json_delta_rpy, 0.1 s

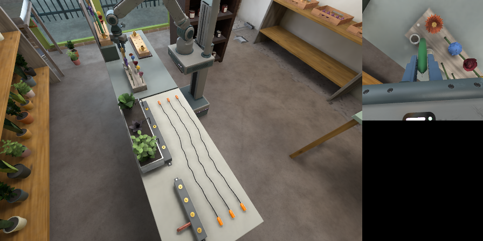R 583 -41 194, 0 -1 -100, -74 67 0, 18. Base. Camera 712 1116 873, -28 -48 -83, -88 47 4

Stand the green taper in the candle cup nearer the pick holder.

{"arm": {"grip": 0.14}}
